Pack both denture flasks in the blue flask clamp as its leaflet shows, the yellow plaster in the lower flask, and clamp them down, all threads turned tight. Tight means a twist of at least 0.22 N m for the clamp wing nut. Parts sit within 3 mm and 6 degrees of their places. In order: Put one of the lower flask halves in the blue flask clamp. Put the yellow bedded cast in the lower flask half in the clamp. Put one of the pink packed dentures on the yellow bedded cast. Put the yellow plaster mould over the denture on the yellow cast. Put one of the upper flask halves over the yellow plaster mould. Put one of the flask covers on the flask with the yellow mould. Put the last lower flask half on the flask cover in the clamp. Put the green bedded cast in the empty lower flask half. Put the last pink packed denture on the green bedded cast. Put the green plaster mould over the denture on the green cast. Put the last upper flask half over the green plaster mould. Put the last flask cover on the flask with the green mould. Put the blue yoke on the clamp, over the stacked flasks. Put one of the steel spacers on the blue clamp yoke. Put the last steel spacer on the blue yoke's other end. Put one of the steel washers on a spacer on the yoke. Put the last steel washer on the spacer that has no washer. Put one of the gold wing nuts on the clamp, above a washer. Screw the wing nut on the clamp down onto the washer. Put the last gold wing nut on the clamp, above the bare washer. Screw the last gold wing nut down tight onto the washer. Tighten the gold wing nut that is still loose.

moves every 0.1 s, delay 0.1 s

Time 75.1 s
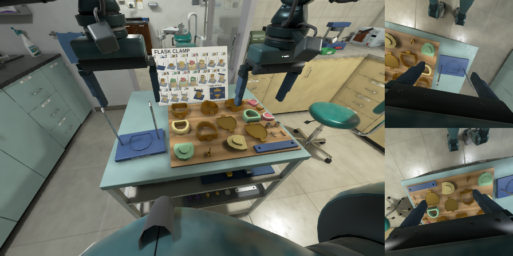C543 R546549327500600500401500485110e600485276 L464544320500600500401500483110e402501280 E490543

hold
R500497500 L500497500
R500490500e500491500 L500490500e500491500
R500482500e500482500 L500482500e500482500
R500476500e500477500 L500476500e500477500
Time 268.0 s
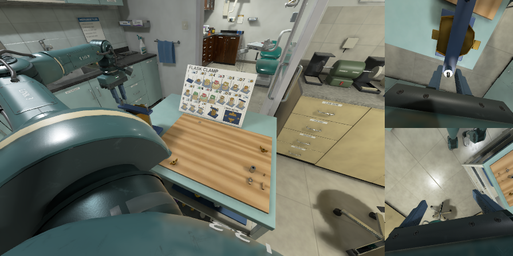C541 R607550236500600500439501579110e589486163 L422580395500600501463500407030e405527321 E550540

L556501476
L559505475e500503501
L559507474500501500500e503505506
L558509474e506505510
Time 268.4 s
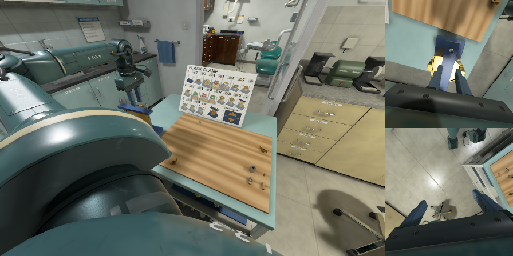C541 R607550236500600500439501579110e588486164 L445580385499600500462500408030e405527322 E550540

L558512474499501499500e509509515
L558515475499501499500
L557517475
L556518475500501499500
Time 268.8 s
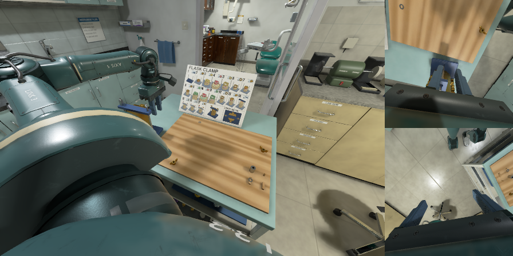C541 R607550236500600500439501579110e588486164 L466584375499600500461500408030e409530327 E550540

L556519476
L556519476499501499500
L556520476499501500500
L555519475500501500500
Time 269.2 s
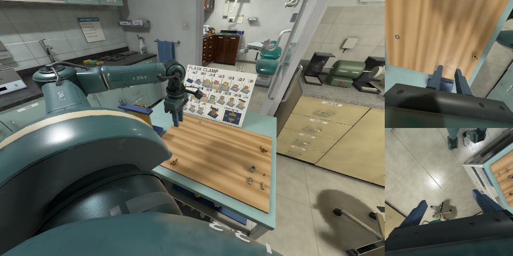C541 R607550236500600500439501579110e588486164 L490592364500600500460500409030e419538338 E550540

L556519475500501500500
L555519476500501499500
L556520476500501499500
L555519476500501500500e554525513
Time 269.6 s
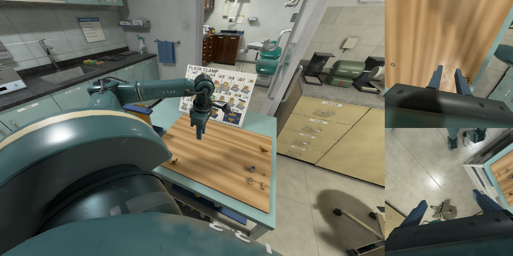C541 R607550236500600500439501579110e588486164 L513601353499600500458500409030e439551348 E550540

L555519476500501500500e556522509
L555518476500501499500
L556519476500501499500
L556519476500501500500
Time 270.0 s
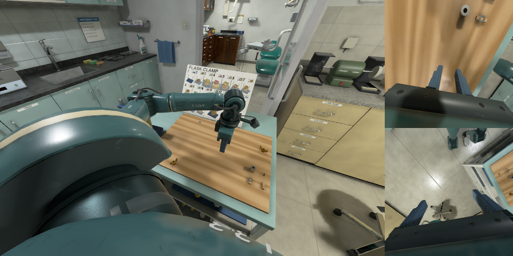C541 R607550236500600500439501579110e588486163 L540609341500600500457500410030e469563351 E550540

L554519476500501500500
L545519480500501499500
L534519485500501499500
L519516492
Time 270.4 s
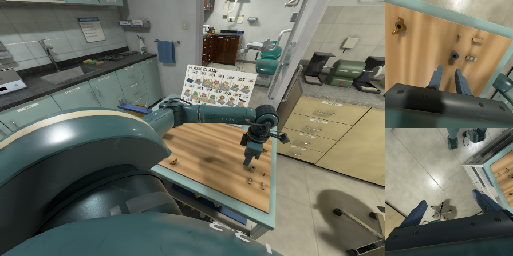C541 R607550236500600500439501579110e588486164 L558617332499600500456499410030e485568347 E550540

L507511498
L501507500
hold
hold
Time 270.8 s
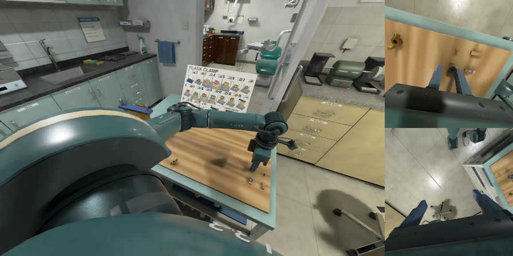C540 R607550236501600500439501579110e589486164 L564620330499600500455500411030e491569346 E550540

hold
hold
L506507505500500500503
L515507511500499500500
L528507522
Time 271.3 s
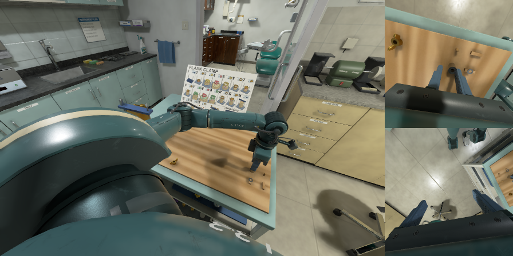C540 R607550236501600500439500579110e589486164 L566620330499600499455498411031e494569345 E550540

L536507530501498500500
L539507531
L533501524501499498500
L521499516501499498500
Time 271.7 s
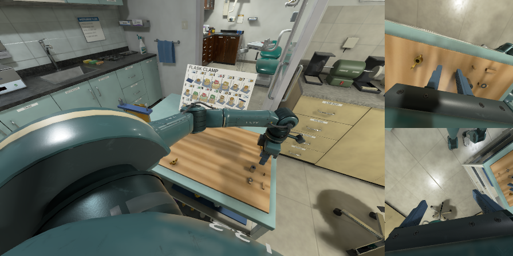C541 R607550236500600500439501579110e588486163 L580622340498600499457498410033e507566338 E550540

L511499509
L505500505
hold
hold
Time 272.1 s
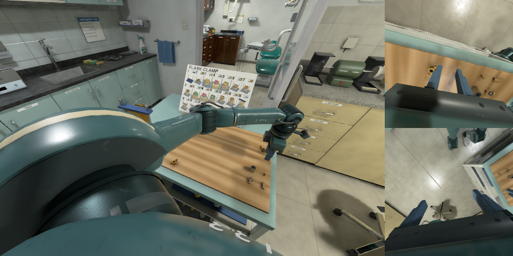C541 R607550236500600500439501579110e588486163 L585622344500600500458499409033e510565337 E550540

hold
hold
hold
L504501502500495499500
L510501505501489497500
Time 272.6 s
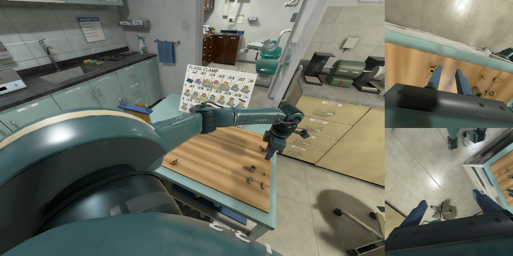C541 R607550236500600500439501579110e588486163 L585622344500600500460500408033e510565337 E550540

L519502508502480494500
L527503511502472491500
L531503514501468489500
L531503515500467488500
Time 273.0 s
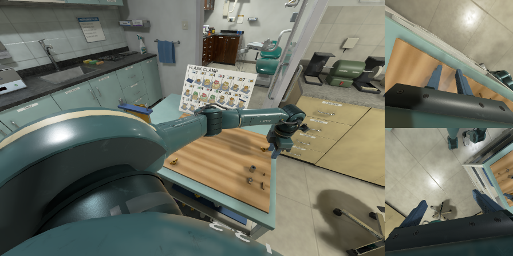C541 R607550236500600500439501579110e588486163 L595623349511599504496504400033e515565333 E550540

L528502513499470488500
L523502510499476490500
L515501507499485493500
L508501503499492496500
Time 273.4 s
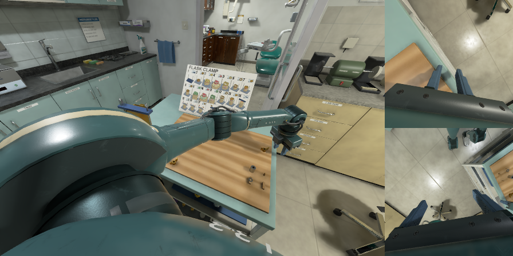C541 R607550236500600500439501579110e588486164 L605624353523597508531500405033e520565329 E550540

hold
L501500500500499500500
hold
hold
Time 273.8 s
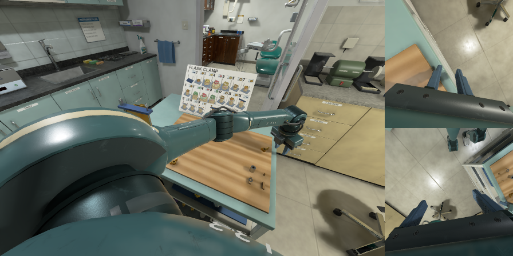C541 R607550236500600500439501579110e588486163 L606624353524597508535499406033e521564328 E550540

hold
B500500499
B503497490
B507491474
B512485457
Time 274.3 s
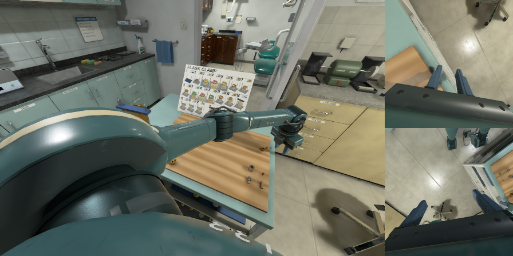C541 R607550236501600499439501579110e589486163 L606624353524597508534499406033e521564328 E550540

B515480444
B517478436
B517477434
B516479439
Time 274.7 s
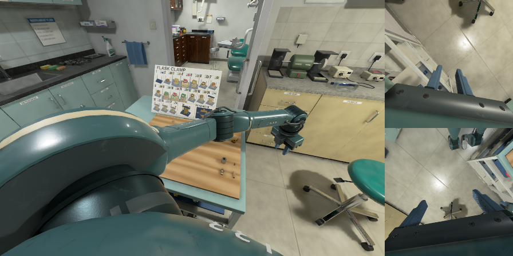C541 R607550236500600500439500579110e588486163 L606624353524597508534499406033e521564328 E550540

B513483451
L499500501 B509489467
B504495485
hold
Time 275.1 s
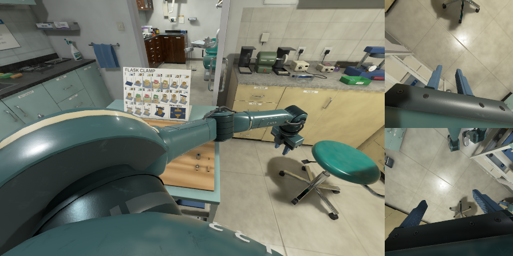C540 R607550236500600500439500579110e588486164 L606624353524597509534500406033e520564328 E550540

hold
hold
hold
hold
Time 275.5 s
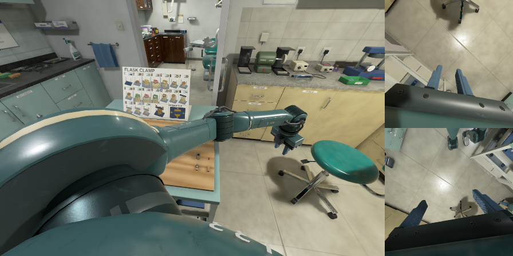C541 R607550236500600500439500579110e588486163 L606624353524597508534500406033e521564328 E550540

hold
L493499505500500501500
L484499510499500502500
L470498519498499504500
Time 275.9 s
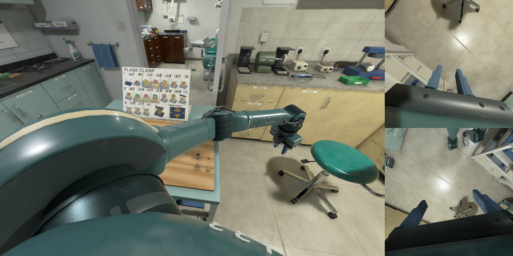C541 R607550236500600500439500579110e588486164 L603623355523597508534500406033e518565331 E550540

L459497527498499505500
L452495532498499506500
L450495532497499507500
L449495532497499507500
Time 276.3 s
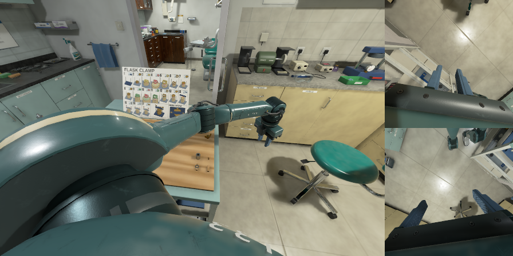C541 R607550236500600500439500579110e588486163 L584622368514599505536500407033e505564340 E550540

L449496532497499507500
L449496533497499507500
L451496532497499506500
L458500527498499506500
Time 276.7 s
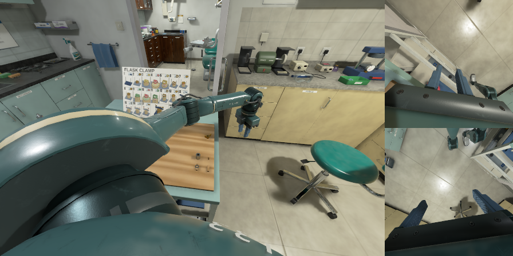C541 R607550236500600500439500579110e588486163 L563620382505600501537500407033e494562347 E550540

L467504521498499505500
L482507512
L493508505
hold
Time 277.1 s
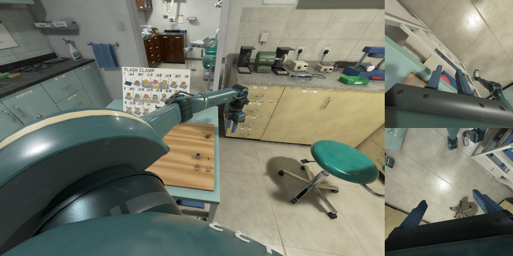C541 R607550236500600500439500579110e588486163 L554622388500600500538499408033e490562348 E550540

L500502500
hold
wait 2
L499499493
L498498484
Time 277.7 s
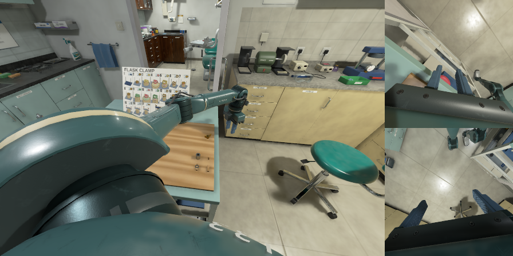C541 R607550236500600500439500579110e588486163 L554623387500600500538500408033e489563348 E550540

L496496471
L495494461
L494494459
L495495465
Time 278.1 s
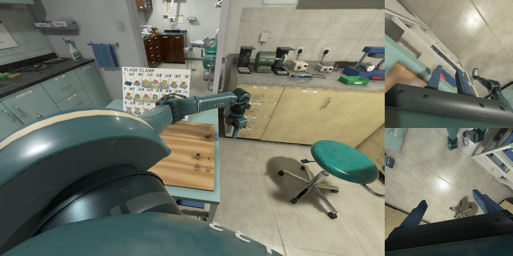C541 R607550236500600500439500579110e588486163 L552621375500600500538500408033e482564349 E550540

L496497477
L498499488
L500500495
hold
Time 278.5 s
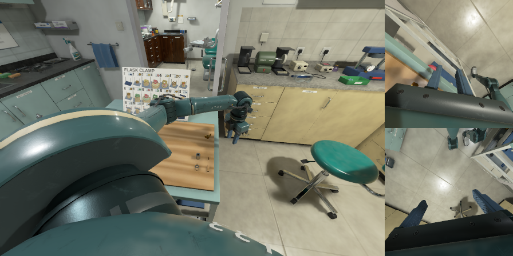C541 R607550236500600500439500579110e588486163 L550620366500600500538500408033e477565350 E550540

hold
hold
hold
L500500494
L500500488
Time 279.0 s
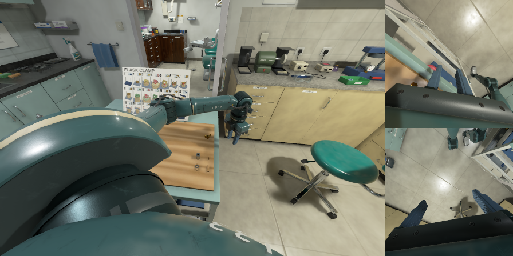C541 R607550236500600500439501579110e588486163 L550620365500600500538500408033e477565350 E550540

L500500481
L500500478
L500500482
L500500490
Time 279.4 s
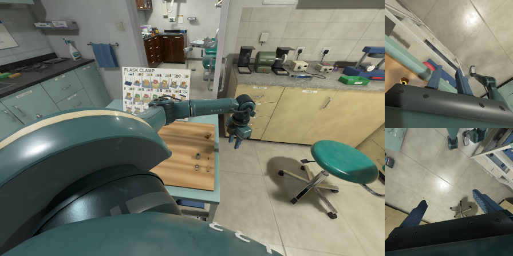C541 R607550236500600500439500579110e588486164 L550620358500600500538500408033e475566350 E550540

L500500496
hold
hold
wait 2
L493499498
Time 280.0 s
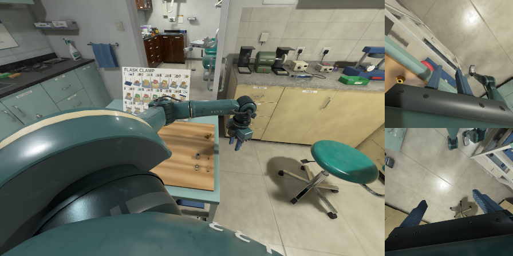C541 R607550236500600500439501579110e588486163 L550620356500600500538500408033e475566350 E550540

L485498496
L471497493500501500500
L460495489
L453494487500501500500
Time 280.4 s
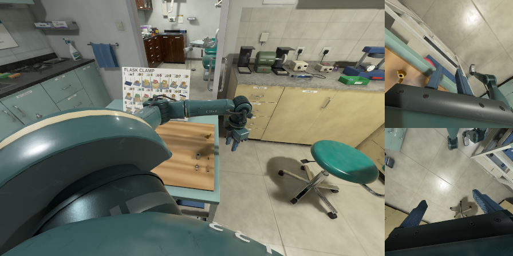C541 R607550236500600500439500579110e588486163 L541619354500600500537500407033e464565351 E550540

L451494487500501500500
L451494487
L452494487499501501500
L457495488
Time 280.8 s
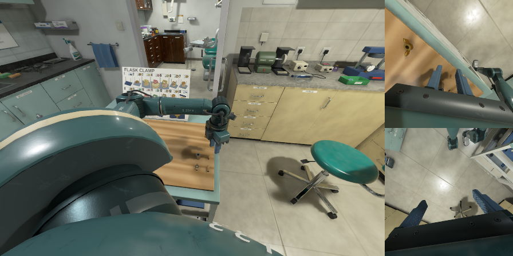C541 R607550236500600500439500579110e588486163 L521616349501600501536500407033e443557349 E550540

L465496490
L478497494500501500500
L489498497
L495500499
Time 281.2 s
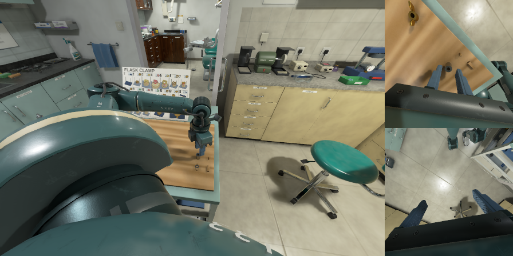C541 R607550236500600500439500579110e588486164 L508615346501600500535500406033e433551346 E550540

hold
hold
hold
hold
L501503500
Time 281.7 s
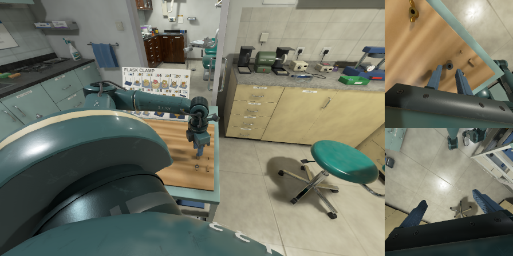C541 R607550236500600500439500579110e588486163 L507615346500600500535500406033e432550346 E550540

L501507500
L500511499
L500513499
L501515500
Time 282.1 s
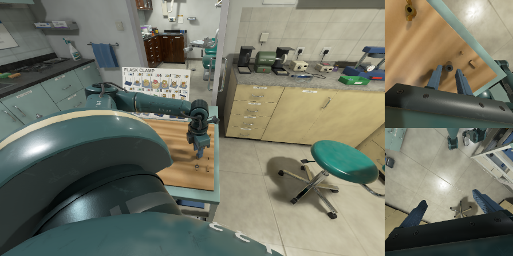C541 R607550236500600500439501579110e588486163 L507619346500600500535500406033e433552346 E550540

L500515500
L500511500
L500505500
L500502500
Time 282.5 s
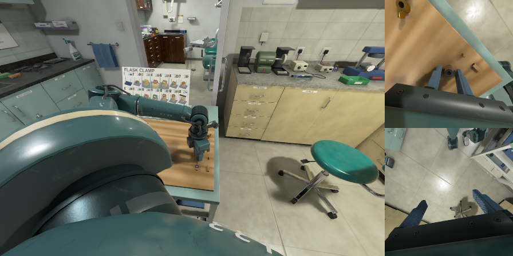C541 R607550236500600500439501579110e588486163 L508623345500600500535500406033e434553346 E550540

hold
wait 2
L500500500500500500481
hold
hold
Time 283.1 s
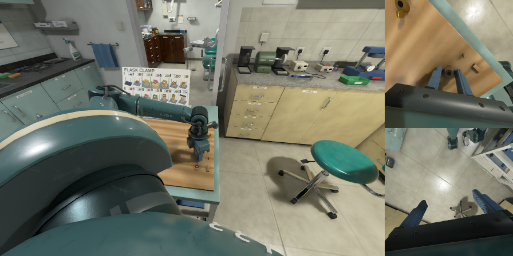C541 R607550236500600500439501579110e588486163 L508624346500600500535500406028e434553346 E550540

hold
hold
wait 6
L499500500
hold
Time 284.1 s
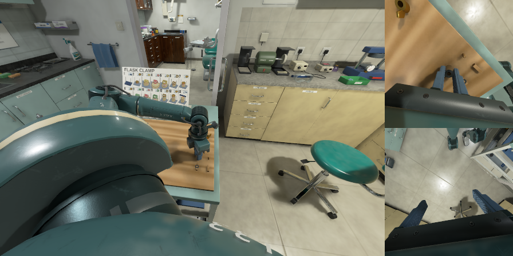C541 R607550236500600500439500579110e588486163 L507624346500600500535500406019e434553346 E550540

hold
hold
L500493500
L499485501
L494473503
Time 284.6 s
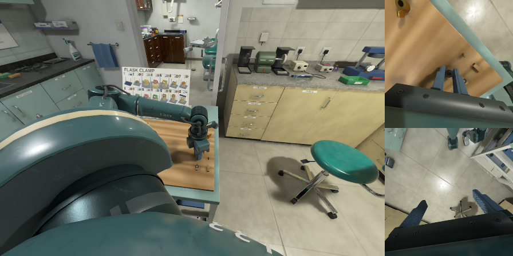C541 R607550236500600500439501579110e588486163 L507622346500600500535500406019e433552346 E550540

L486465507500501501500
L469470514500502500500
L453481521500502500500
L444486524500502500500
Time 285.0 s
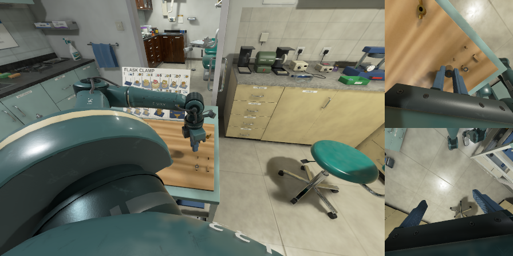C541 R607550236500600500439500579110e588486163 L498610350500600500533500406019e422540340 E550540

L443488525500502500500
L450490522500502500500
L460492518500502501500
L474495512
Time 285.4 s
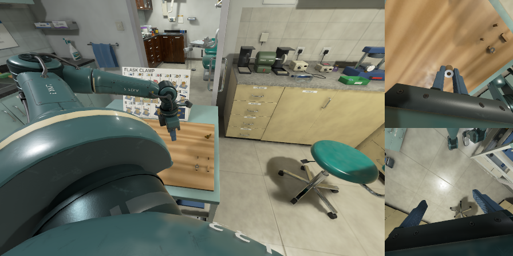C541 R607550236500600500439500579110e588486164 L476605360500600500531500405019e411525328 E550540

L486497506
hold
L499499501
hold
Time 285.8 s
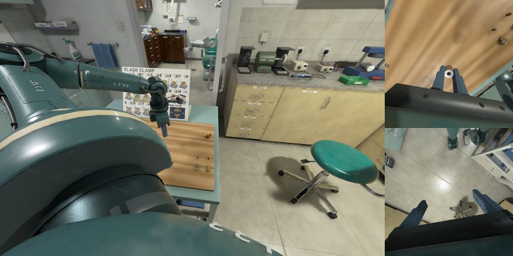C541 R607550236500600500439500579110e588486163 L470604363500600500530500405019e410523326 E550540

hold
B499501501
B495505511
B487513529
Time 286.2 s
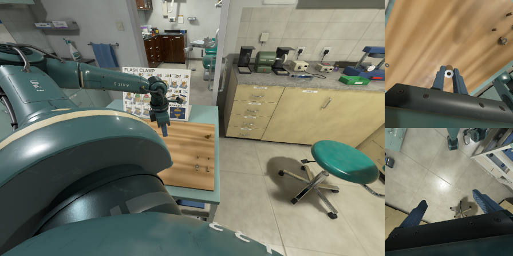C541 R607550236500600500439500579110e588486164 L470604363499600500530500405019e409524327 E550540

L498501500500500499500 B478521546
B472525555
B473525555
B478520545
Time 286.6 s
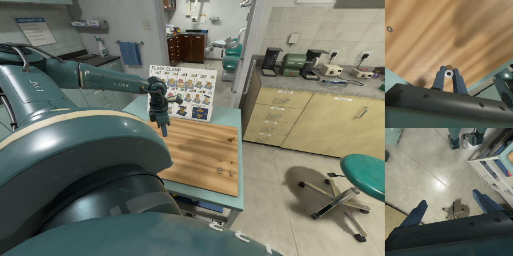C541 R607550236501600500439501579110e589486163 L471604363500600500530500405019e411523326 E550540

B487512527
hold
hold
hold
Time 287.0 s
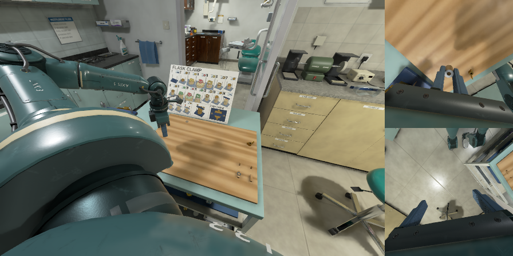C541 R607550236500600500439501579110e588486164 L470604363500600500530500405019e410523326 E550540

hold
hold
hold
hold
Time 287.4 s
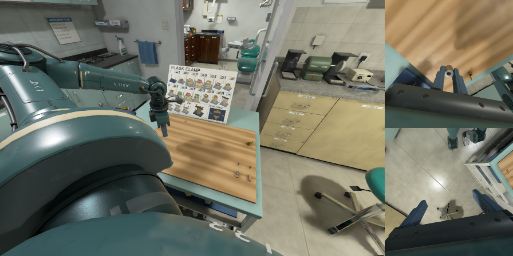C541 R607550236500600500439501579110e588486163 L470604363500600500530500405019e410523326 E550540

L495495502
L488488505
L478477509500501500500
L470469512
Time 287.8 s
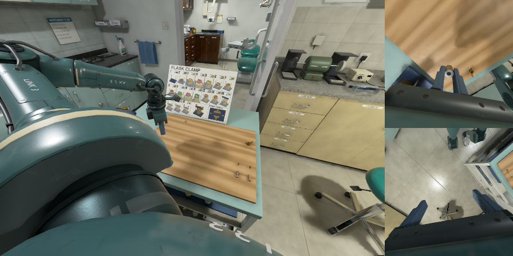C541 R607550236500600500439501579110e588486163 L467601364500600500530500405019e409522325 E550540

L465465514500501500500
L463463515500502500500
L463462516
L463463515
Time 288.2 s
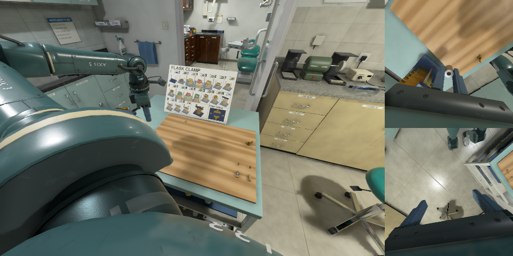C541 R607550236500600500439500579110e588486163 L450583371501600500527500404019e404515314 E550540

L463463515500501501500e495498489
L464465515500502501500e497499493
L469474513
L475485510500501500500
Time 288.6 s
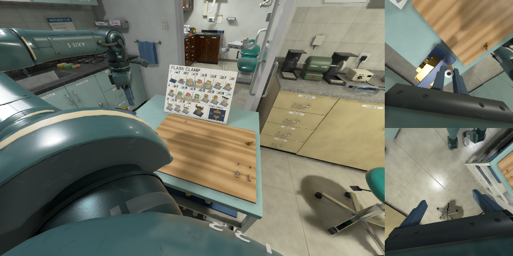C541 R607550236500600500439500579110e588486163 L436569378500600500526500403019e403514310 E550540

L487496506
L495502502
L500504500
hold
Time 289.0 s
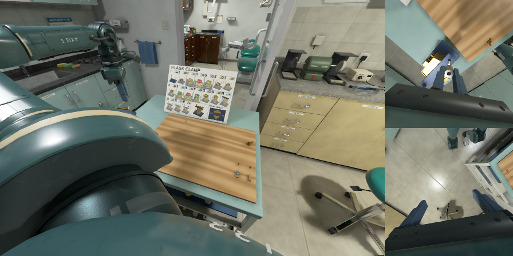C541 R607550236500600500439500579110e588486163 L432569379501600500525500403019e402514310 E550540

L500500500
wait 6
L501500500
hold
L501500500
